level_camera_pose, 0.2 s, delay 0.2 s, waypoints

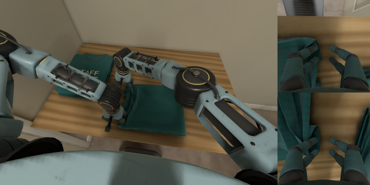R -92 541 380, -12 99 2, -98 -12 14, 29, tips 19 -22 131, 19 22 131, -19 22 131, -19 -22 131. L -120 540 183, -11 99 2, -98 -12 14, 29, tips 18 23 131, 19 -23 131, -19 -23 131, -19 23 131. Base. Head 8 58. Camera 1373, 0 85 53, 100 0 0
R477635345488599502402488514029t500500500i500500500m500500500r500500500 L470635296489599502402488514029t500500500i500500500m500500500r500500500 B500500500 E500500

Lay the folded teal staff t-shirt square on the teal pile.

R474635345483599502402483513030t500499500m500501500r500501500 L467635296483599502402483514030t500501500i500499500m500499500r500499500 E501500
